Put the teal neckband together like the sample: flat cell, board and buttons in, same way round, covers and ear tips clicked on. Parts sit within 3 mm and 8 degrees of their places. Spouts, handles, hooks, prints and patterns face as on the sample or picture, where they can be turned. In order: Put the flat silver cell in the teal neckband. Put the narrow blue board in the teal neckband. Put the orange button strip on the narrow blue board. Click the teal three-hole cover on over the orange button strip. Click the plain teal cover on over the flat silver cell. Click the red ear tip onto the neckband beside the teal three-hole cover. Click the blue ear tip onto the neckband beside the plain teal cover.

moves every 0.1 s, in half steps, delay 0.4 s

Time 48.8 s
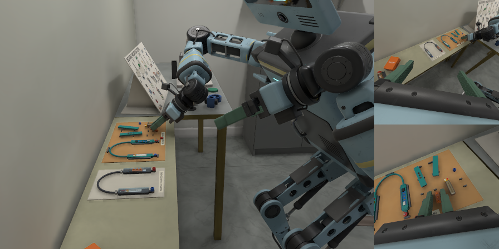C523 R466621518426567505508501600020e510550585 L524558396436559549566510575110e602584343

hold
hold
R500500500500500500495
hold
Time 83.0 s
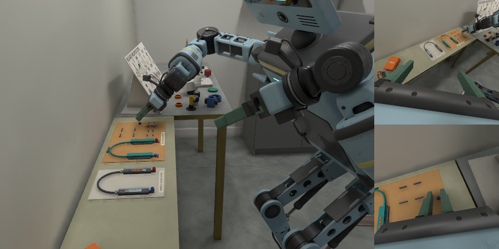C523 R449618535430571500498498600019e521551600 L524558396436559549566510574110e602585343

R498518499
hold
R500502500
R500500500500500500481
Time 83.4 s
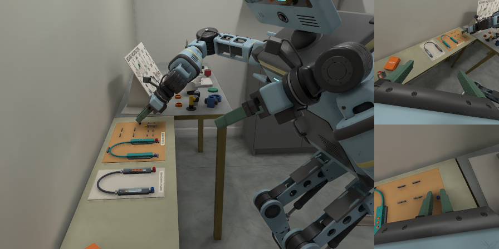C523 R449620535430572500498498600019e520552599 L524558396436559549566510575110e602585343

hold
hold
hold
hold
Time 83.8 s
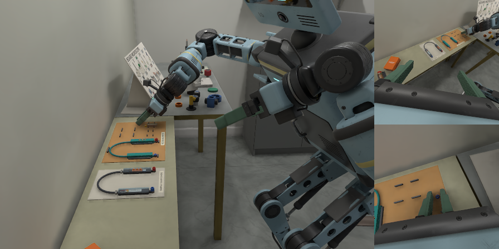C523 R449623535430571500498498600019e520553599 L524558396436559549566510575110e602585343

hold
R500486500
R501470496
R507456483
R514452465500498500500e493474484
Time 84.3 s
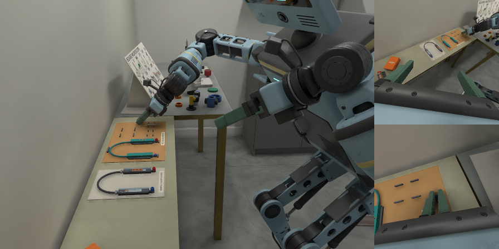C523 R449623535430571500498498600009e520553599 L524558396436559549566510575110e602585343

R521466435e473476465
R529488417500498500500e458484442
R533502407500498500500e453488434
R533504408500496500500e455492428
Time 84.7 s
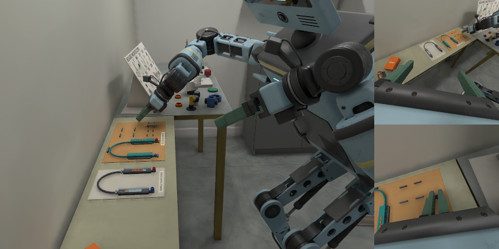C523 R449617533430571500498498600009e520551599 L524558396436559549566510574110e602585343

R532502405
R533504408500498500500
R533504407500496500500
R532502409
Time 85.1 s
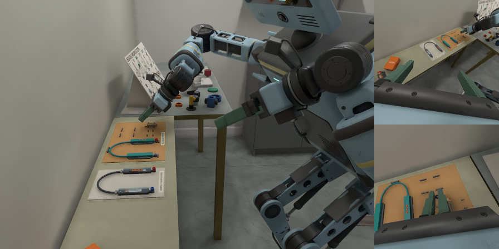C523 R455613517430571499496498600009e513547589 L524558396436559549566510575110e602585343

R531502407500496500500e475496412
R533502407e480498410
R530502413500498500500e485502412
R526506424500498500500e491504425
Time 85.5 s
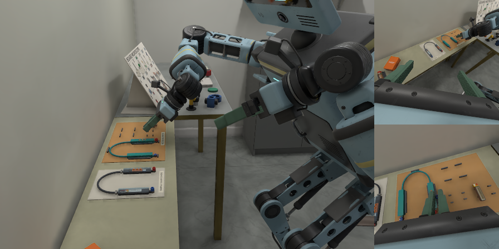C523 R462614497430571497494499600009e504547571 L524558396436559549566510575110e602584343

R517516451
R507522477
R502520494
hold
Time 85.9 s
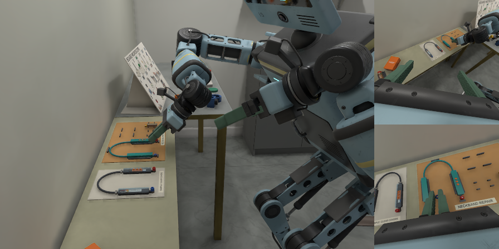C523 R469614477430571495492499600009e500547552 L524558396436559549566510575110e602584343

R500500500
hold
hold
R500506500
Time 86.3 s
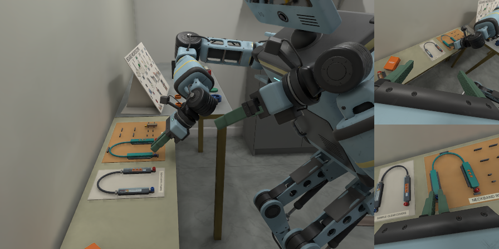C523 R472618470430571495491499600009e499549544 L524558396436559549566510575110e602584343

R500514500
R501518498
R500518500
R500520500
R500522500
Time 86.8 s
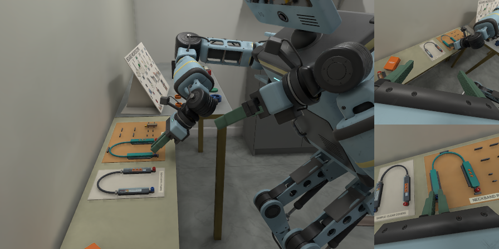C523 R472619470430571495491499600009e499550544 L524558396436559549566510574110e602584343

R500524500
R499522502500498496500
R499516502
R499510502
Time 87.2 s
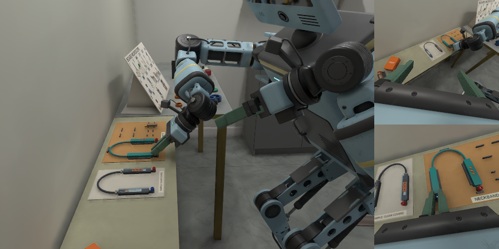C523 R472621470429570495492499600009e499552543 L524558396436559549566510574110e602584343

R499504502
R500498500
R500494500
R500492500
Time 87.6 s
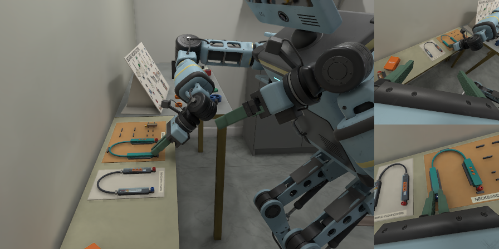C523 R472621470429570494491499600009e499552544 L524558396436559549566510575110e602584343

hold
hold
hold
R500502500
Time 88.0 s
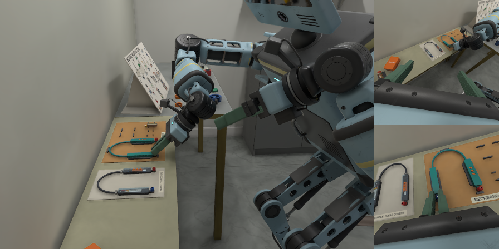C523 R472620470430571494491499600009e499551544 L524558396436559549566510574110e602584343

R500506500500500500510
R500506500500500500507
hold
hold
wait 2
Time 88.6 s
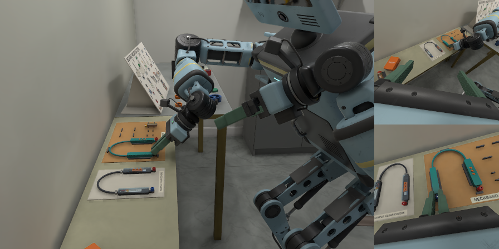C523 R472620470430571494491499600011e499551544 L524558396436559549566510575110e602584343

R499488502
R500472504500500500540
R505456519500500500540
R509446536500500500540
R512442556501500498540e512458561 Le498500499
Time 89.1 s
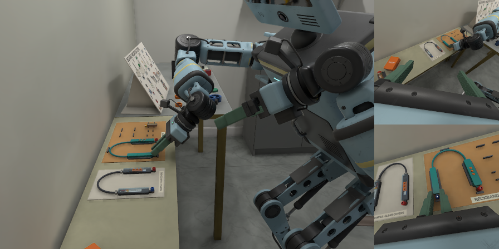C523 R472620470430571494491499600016e499552544 L524558396436559549566510575110e602584343

R514444568501500498540e519456572
R514446572500500500540
R514446572500500500535
R514452568
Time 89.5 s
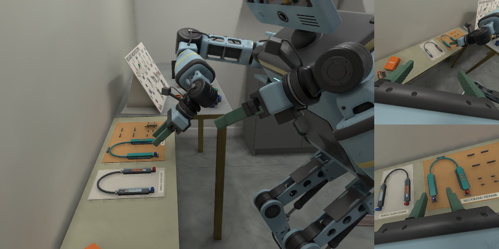C523 R473610475430571494491499600054e499546550 L524558396436559549566510574110e602584343

R513456559
R510468545
R507478531
R503490514
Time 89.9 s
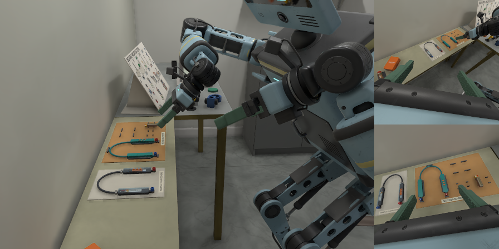C523 R476598491430572494490499600110e504539567 L524558396436559549566510574110e602584343

hold
hold
hold
hold
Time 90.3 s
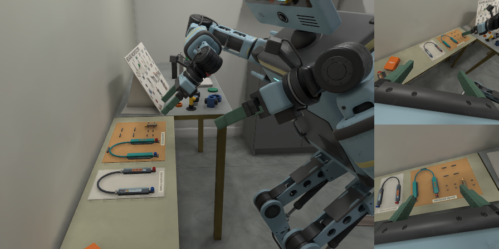C523 R478592500430572494491499600110e510536578 L524558396436559549566510574110e602584343

hold
hold
hold
hold
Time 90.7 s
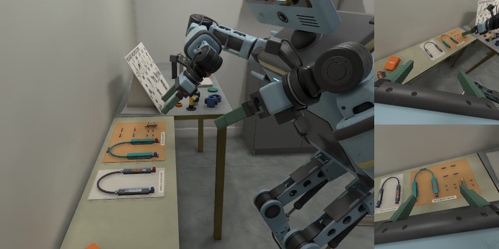C523 R478592500431572494491499600110e510536579 L524558396436559549566510574110e602584343

hold
hold
hold
hold
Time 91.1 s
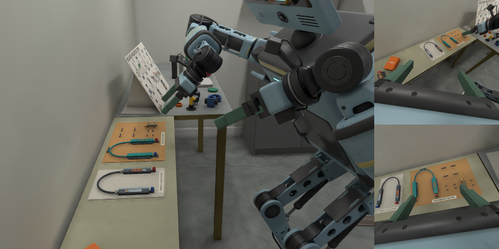C523 R478592500431572494491499600110e510536579 L524558396436559549566510574110e602584343

hold
hold
hold
hold
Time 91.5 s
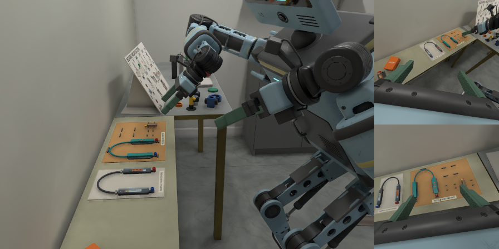C523 R478592500431572494491499600110e510536579 L524558396436559549566510574110e602584343

done
